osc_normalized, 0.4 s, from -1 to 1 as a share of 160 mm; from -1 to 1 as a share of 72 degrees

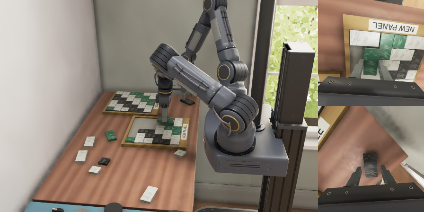R 275 -446 41, 0 0 -100, -67 -74 0, 52. L 367 -160 52, 0 12 -99, 0 99 12, 39. Base. Camera 189 1340 864, 12 -89 -44, -99 -13 -2

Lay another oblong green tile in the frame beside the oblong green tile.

[0.000, 0.000, 0.000, 0.000, 0.000, 0.000, 0.06, -0.001, -0.002, -0.105, -0.009, 0.002, 0.000, 0.45, 0.000, 0.000, 0.000]
